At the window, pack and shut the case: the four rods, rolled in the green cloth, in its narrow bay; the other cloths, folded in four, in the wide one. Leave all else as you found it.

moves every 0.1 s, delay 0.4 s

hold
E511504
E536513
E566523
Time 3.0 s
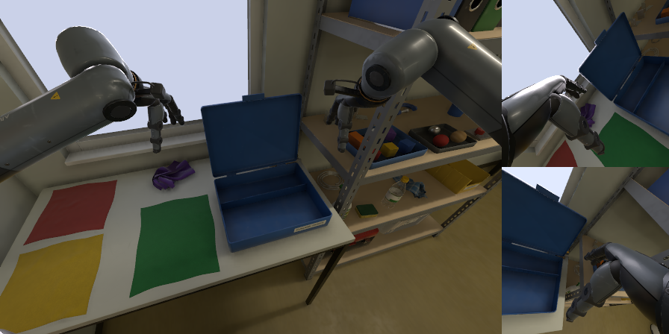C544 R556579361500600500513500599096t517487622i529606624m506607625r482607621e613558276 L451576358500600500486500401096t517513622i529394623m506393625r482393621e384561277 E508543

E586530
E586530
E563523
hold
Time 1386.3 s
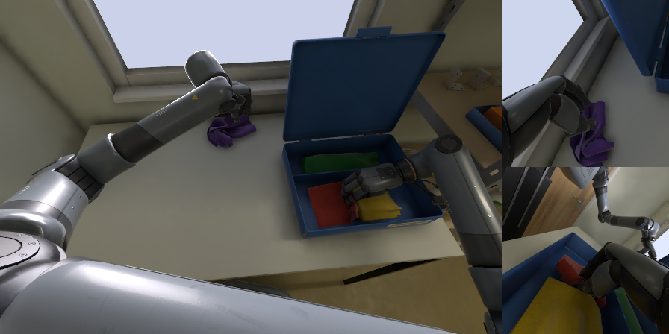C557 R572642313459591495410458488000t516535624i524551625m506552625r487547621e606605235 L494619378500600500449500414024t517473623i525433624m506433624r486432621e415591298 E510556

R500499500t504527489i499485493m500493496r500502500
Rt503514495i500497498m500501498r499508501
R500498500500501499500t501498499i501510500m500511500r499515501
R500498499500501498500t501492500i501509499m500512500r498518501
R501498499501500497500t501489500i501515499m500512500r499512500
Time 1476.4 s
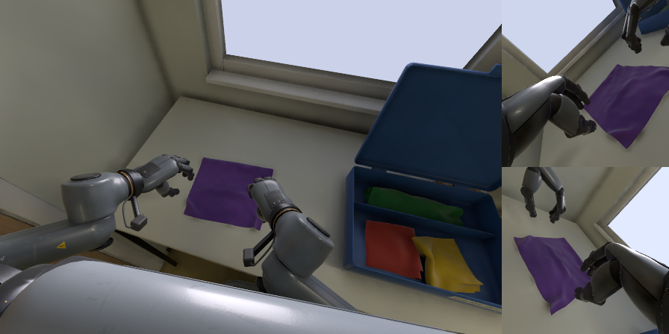C557 R507628304491596525470473592034t517522624i526572625m506572625r485572621e582620215 L456627320515596522445526421034t517478624i526428625m506428624r485428621e375554233 E510556

R502501511496508499500 L504501511496494502500m500499500e500491529
R502502512495510499500 L505502513496493502500
R503503513495511499500 L504504513495492503500
R503504514495511499500 L504504513495492503500e503497532
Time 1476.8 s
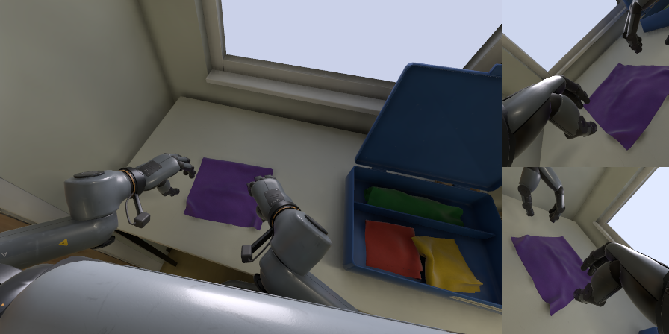C557 R507628305493597524473475593040t517518624i526575625m506575625r485576621e580621217 L456627321513597520447524419040t516482624i526425625m506425625r485424621e375553237 E510556

R503505514495511499500 L503505513495492502500e502503525
R503505514494511499500e486503519 L503506513495492502500e503514519
R503507514494510499500e495500524 L504508511495492502500e503525514
R503509514494510500500e500498525 L505511510496493502500e504531512
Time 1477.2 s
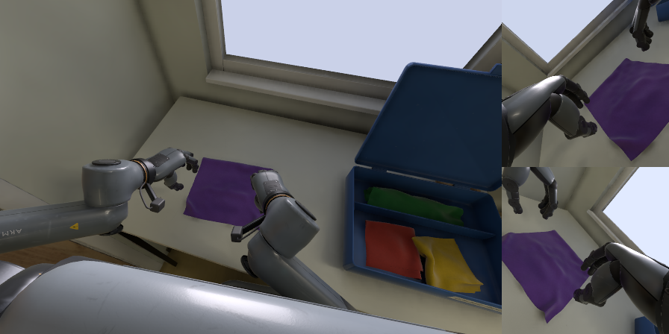C557 R508629310497598518487482597041t517518624i526575625m506576625r485576621e572623221 L458629326508599514455516412041t516482624i526424625m506424625r485424621e375550250 E510556

R503513514495510501500e502498523 L504514509496493502500
R502516513495509501500e504497520 L504515508496494501500
R502517511496508500500e507496518 L503514506497495501500
R502516509497506500500e509496516 L503513504498496501500
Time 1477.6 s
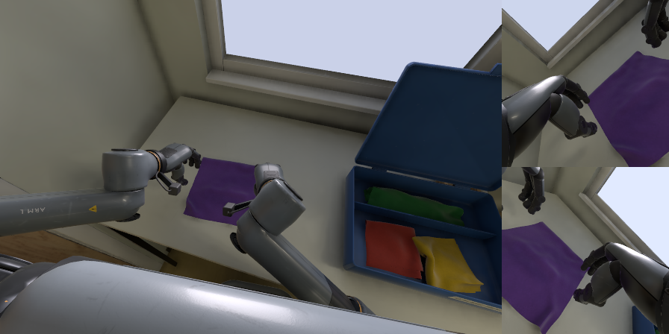C557 R509631316500600509502491600041t517518624i526575625m506576625r485576621e566624229 L459631331503600507466508406042t516482624i526424625m506424625r485424621e376556259 E510556

R502513506497504500500e509496513 L502511503498497501500
R502509504498503501500e507497510 L501508502499498500500
R501505502499502501500e505498506 L501504501500499500500
hold
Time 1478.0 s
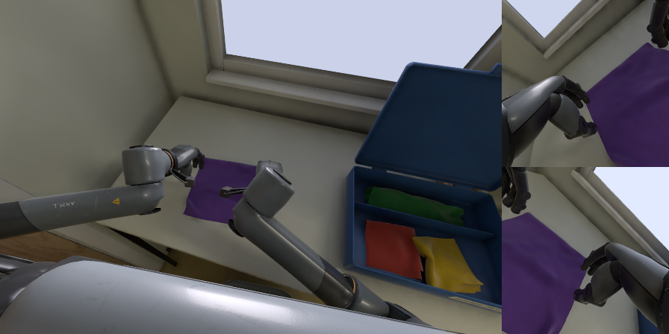C557 R510638321500600502516498599041t517518624i526575625m506576625r485576621e567623238 L460638334501600502475502403042t516482624i526424625m506424625r485424621e379568262 E510556

hold
hold
hold
R500501500 L500502500
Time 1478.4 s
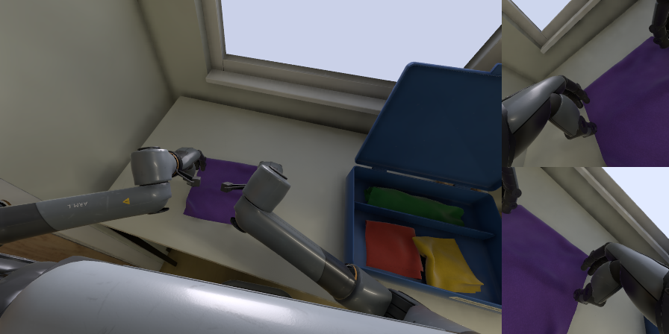C557 R511642323500600499521501598041t517518624i526575625m506576625r485576621e570621242 L461641335500600500478500402042t516482624i526424625m506424625r485424621e380573263 E510556

R500503500 L500504500
R500506500 L500506499
R500508500 L500507499
R500508500 L501508500
R500508500501500500500 L501508500
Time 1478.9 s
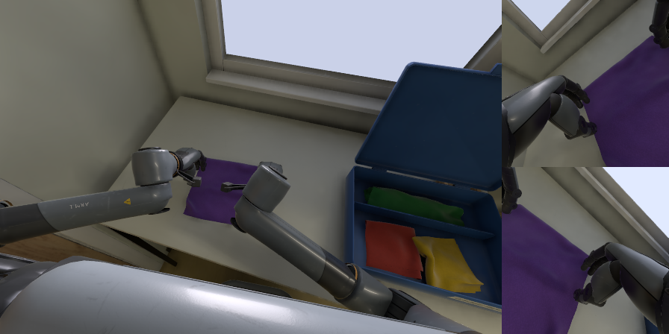C557 R511643323500600498521502598041t517518624i526575625m506576625r485576621e571621242 L461642335500600500478500402042t516482624i526424625m506424625r485424621e380573263 E510556

R500507500 L500506500
R501504500 L500504499
R500502500 L500503499
L500501500
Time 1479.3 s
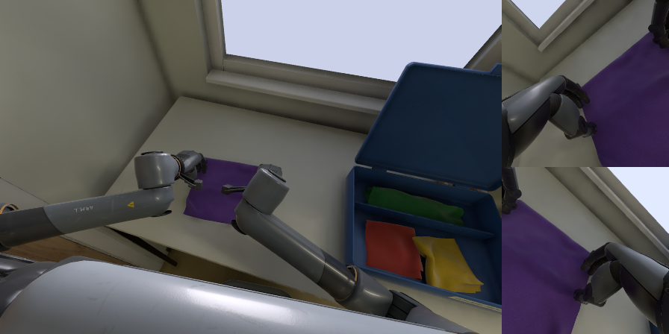C557 R511646323500600499521501598041t517518624i526575625m506576625r485576621e571622242 L461645335500600500478500402042t516482624i526424625m506424625r485424621e381575263 E510556

hold
hold
Ri500501500
R500502500t499500500 L500501500
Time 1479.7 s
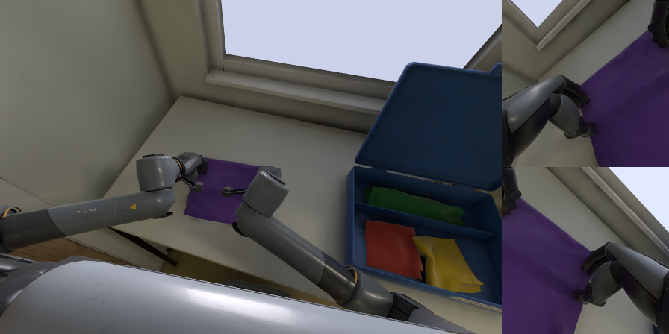C557 R511647323500600499521501598041t517518624i526575625m506575624r485576621e571622241 L461647335500600500478500402042t516482624i526424625m506424625r485424621e381577263 E510556

L500503500
R500503500 L500504500499500500500
L500504500
hold
Lt501499499
R501504500
L500503500
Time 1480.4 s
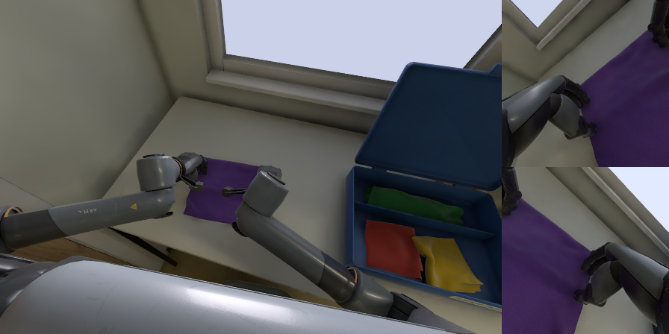C557 R511647323500600500521501598041t517518624i526576625m506575624r485576621e571622241 L461647335500600500478500402042t516483624i526425625m506425624r485424621e382577263 E510556

Rm500501501
hold
Lt500500501
Rt500501500 Lm500499501
hold
L500503499500500500500
Lt500501500
hold
Rt501500500
L500504500
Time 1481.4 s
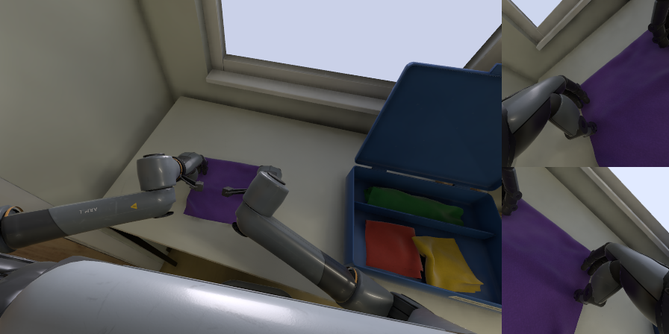C557 R511647323500600500521500598041t517518624i526576625m506575625r485576621e571622241 L461647335500600500478500402040t517481624i526425625m506425625r485424621e382577263 E510556

hold
R500503501
Ri500499500 Lt500501500
hold
Rm500502500
Rt500503500i500497500m500498500r500497500 Lt500498500i500503500m500503500r500503500
Rt500505500i500495500m500495500r500495500 Lt500495500i500505500m500505500r500505500
L499503500m500505500
R501504500t500505500i500495500m500495500r500495500 Lt501495500i500505500m500505500r500505500
Rt500504500i500495500m500495500r500495500 L499504500t500496500i500505500m500505500r500505500
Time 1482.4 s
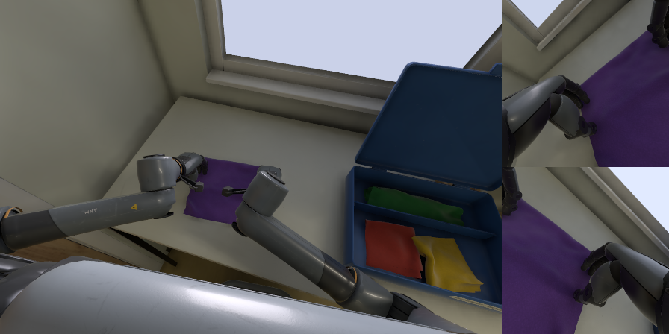C557 R511647324500600500521500598041t517518623i526575625m506575624r485576621e571622241 L461647335500600501478501402041t517482624i526425625m506425625r485424621e382577263 E510556

Rt500504500i500495500m500495500r500495500 Lt500496500i500505500m500505500r500505500
R500503500t500505500i500495500m500495500r500495500 Lt500496500i500505500m500505500r500505500
Rt500505500i500495500m500495500r500495500 Lt501495500i500505500m500505500r500505500
R500504501t500505500i500495500m500495500r500495500 Lt501495500i500505500m500505500r500505500
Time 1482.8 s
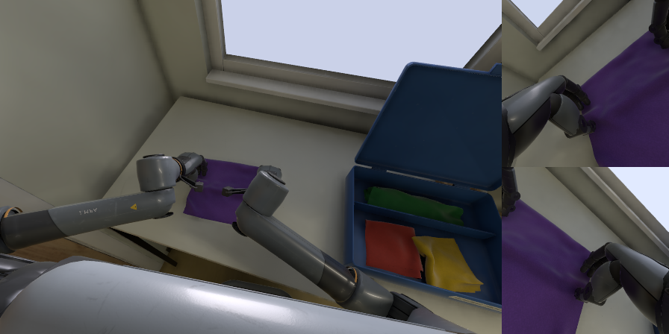C557 R511647323500600499521501598031t517521624i526570625m506569624r485570621e571622241 L461647335500600501478501402031t517478624i526430625m506431625r485430621e382577263 E510556

Rt500505500i500495500m500495500r500495500 L499503500t501495500i499505500m500505500r500505500
Rt500506500i500495500m500495500r500495500 Lt500494500i499505500m500505500r500505500
R501503500t500506500i500495500m500495500r500495500 Lt500494500i499506500m500505500r500505500
Rt500506500i499495500m500495500r500495500 Lt500494500i499506500m500505500r500505500
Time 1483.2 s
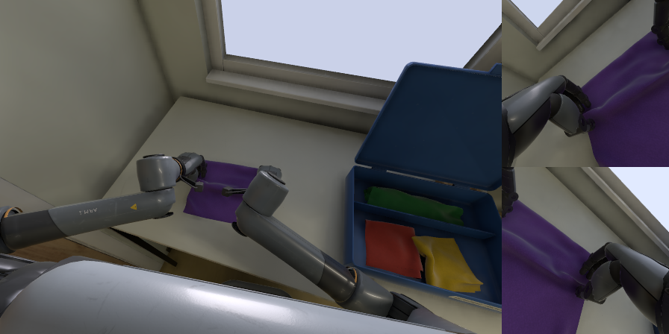C557 R511647323500600499521501598022t517525624i525564625m506563624r486564621e571622241 L461647335500600500478500402022t516474624i525436625m506437625r486436621e382577263 E510556

Rt500506500i499494500m500495500r500495500 L500504500t500494500i499506500m500505500r500505500
Rt500507500i499494500m500495500r500495500 Lt500494500i499506500m500505500r500505500
Rt501507499i499494499m500495500r500495500 L499504500t500494500i499506500m500505500r500506500
R500504501t501508499i499493498m500495500r500495500 Lt501493500i499506499m500505500r501506500
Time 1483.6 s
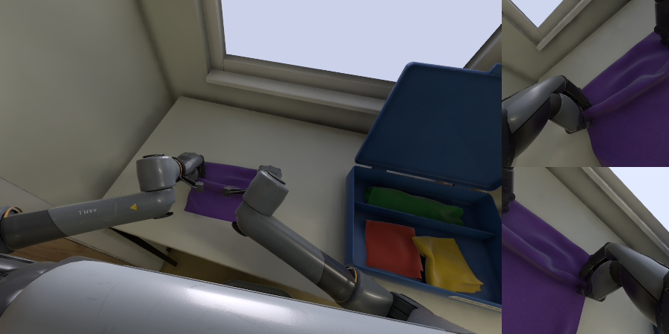C557 R511647323500600499521501598011t516530624i524558625m506557625r486558621e571622241 L461647335500600500478500402009t516468624i524442625m506443625r486442621e382577263 E510556

Rt501508499m500495500r500495500 Lm500506499
Rt501508498m500499499 L499504500t502486496i499508497m500505498
Rt502519493i499490496m500496497 Lt503475491i499514494m500508496
Rt503528489i499484494m500493496 L499504500t504468486i498519492m500510495r500501500
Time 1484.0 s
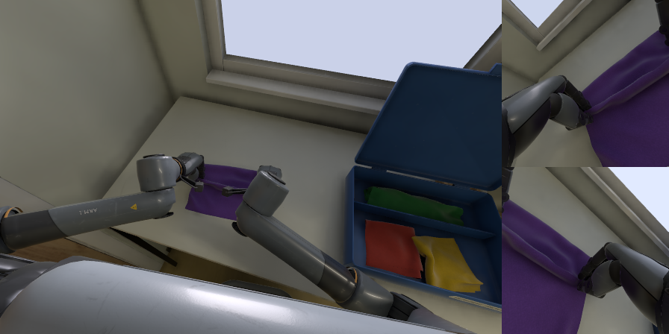C557 R511647323500600499521501598001t516535624i524552625m506552625r487552621e571622241 L461647335500600501478501402000t516464625i524448625m506447625r487448621e382577263 E510556

Rt504529488i499483493m500491496
R501503501
Rt504528488 Lm500510495
Ri499484493
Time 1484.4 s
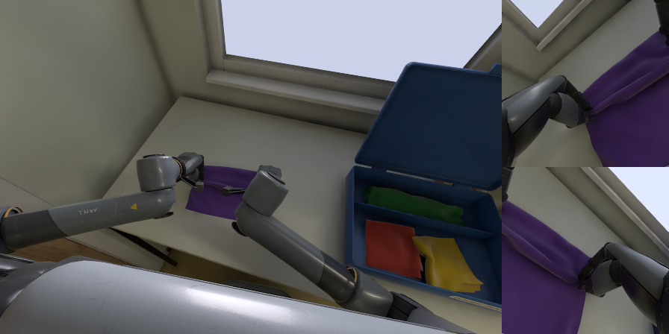C557 R511647323500600499521501598000t516537624i524551625m506551625r487548621e571622241 L461647335500600501478501402000t516463625i524449625m506449625r487452621e382577263 E510556

hold
hold
R500504500t504529488
hold
hold
Rm500491495
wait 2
R501503500
